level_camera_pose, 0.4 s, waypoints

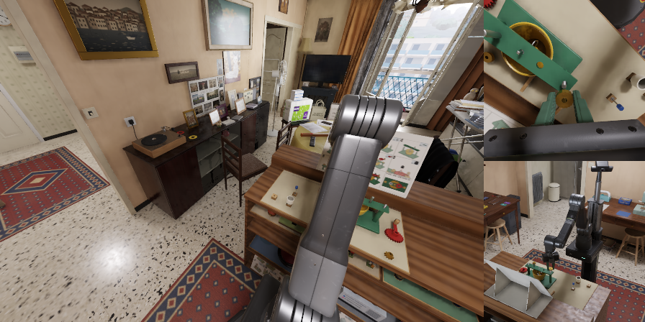R 451 522 580, 0 100 0, -98 0 -18, 27. Base. Camera 687, 0 57 82, 100 0 0
R613631395500600500402500482027 B500500500

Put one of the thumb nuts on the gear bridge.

R613632393500600500402500482018
